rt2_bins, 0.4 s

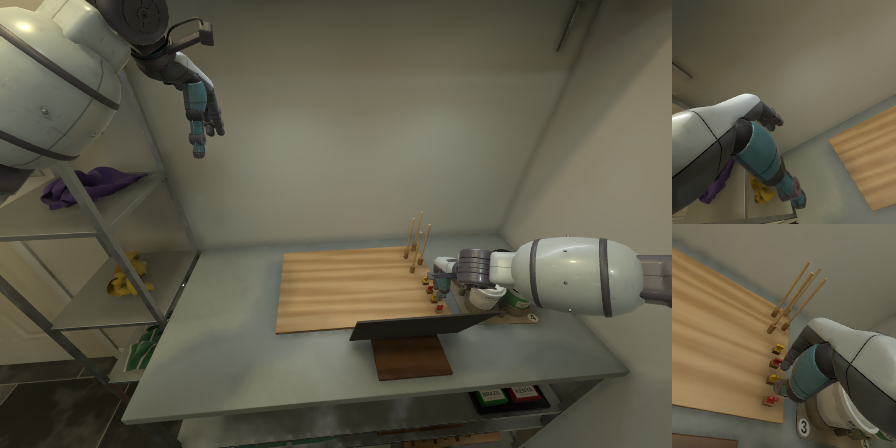R 663 -404 77, 1 -2 -100, 97 -23 2, 9, tips 22 37 154, 23 78 155, 8 54 93. L 743 196 562, 0 0 -100, -100 0 0, 119, tips 22 14 152, 30 -130 154, 6 -130 154. Base. Camera 139 -10 747, 81 -10 -58, -12 -99 0

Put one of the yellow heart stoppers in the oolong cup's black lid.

0 128 129 123 128 128 126 236 128 128 128 128 128 128 128 128 128 128 128 128 128 128 128 0 128 128 128 128 128 128 128 128 128 128 128 128
